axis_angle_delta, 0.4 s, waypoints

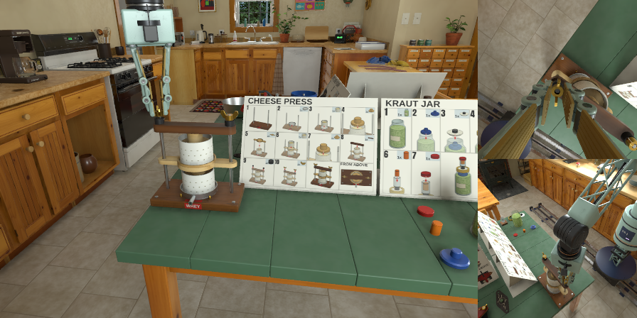R 925 75 282, 0 0 -100, 49 -87 0, 21. Base. Camera 132 -280 491, 90 15 -40, 15 -99 -2

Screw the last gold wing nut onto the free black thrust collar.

position: 0.0 0.0 -0.2; gripper: 3.7
base: 0.0 0.0 0.0
